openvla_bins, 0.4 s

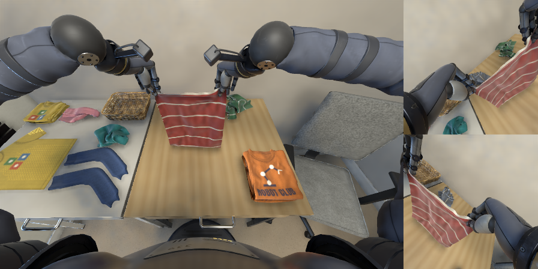R 61 -138 465, -13 54 83, -23 -83 50, 0, tips 14 47 124, 22 53 126, 3 51 126, -13 47 121, -27 49 109. L -151 -141 456, 12 54 83, -20 83 -51, 0, tips 15 -43 124, 22 -50 126, 5 -47 125, -12 -47 122, -28 -49 109. Base. Head 0 52. Camera 1407, 0 -61 -79

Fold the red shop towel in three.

129 161 134 121 132 127 1 128 128 128 128 128 128 128 128 128 128 128 128 128 128 128 129 161 135 121 125 128 0 128 128 128 128 128 128 128 128 128 128 128 128 128 128 128 128 128 128 128 128
